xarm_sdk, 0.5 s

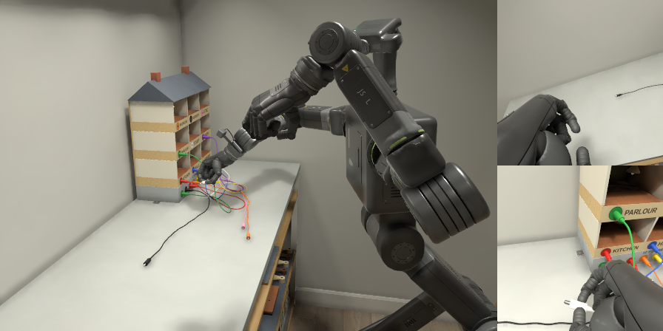R 542 -233 106, 33 43 -84, 73 -68 -6, 0, tips 17 36 106, 19 56 108, 6 45 63, -10 42 56, -22 41 51. L 335 327 401, 0 -29 -96, -100 0 0, 10, tips 17 -29 106, 18 -65 108, 6 -43 74, -10 -40 66, -21 -39 59. Base. Camera 365 1132 602, 2 -95 -30, -100 -1 -1
right.set_servo_cartesian([542.0, -233.1, 106.2, -176.1, -32.3, 45.0])
right.set_gripper_position(0)
right.move_thumb(17.1, 35.7, 106.0)
right.move_index(18.6, 56.3, 108.3)
right.move_middle(6.3, 44.7, 62.6)
right.move_ring(-10.1, 41.7, 56.0)
right.move_little(-21.7, 41.3, 50.7)
left.set_servo_cartesian([335.2, 327.0, 400.7, -180.0, -17.1, -90.1])
left.set_gripper_position(91)
left.move_thumb(17.3, -28.9, 105.9)
left.move_index(17.8, -65.2, 107.7)
left.move_middle(6.3, -43.3, 74.2)
left.move_ring(-9.9, -40.2, 65.9)
left.move_little(-21.5, -38.6, 59.1)
base.move(0.0, 0.0, 0.0)

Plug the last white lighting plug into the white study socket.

right.set_servo_cartesian([479.1, -344.4, 166.6, -171.2, -31.3, 20.6])
right.move_thumb(21.1, 61.8, 87.0)
right.move_index(24.6, 31.3, 87.3)
right.move_middle(6.3, 44.9, 62.6)
right.move_ring(-10.2, 42.7, 55.7)
right.move_little(-21.1, 40.7, 50.8)
left.set_servo_cartesian([334.9, 327.0, 400.8, -180.0, -17.1, -90.1])
left.set_gripper_position(93)
left.move_thumb(16.8, -29.3, 106.1)
left.move_index(18.0, -65.4, 107.9)
left.move_middle(6.3, -43.4, 74.4)
left.move_ring(-9.9, -40.3, 65.3)
left.move_little(-21.1, -38.4, 58.4)
base.move(0.2, 0.0, 0.0)
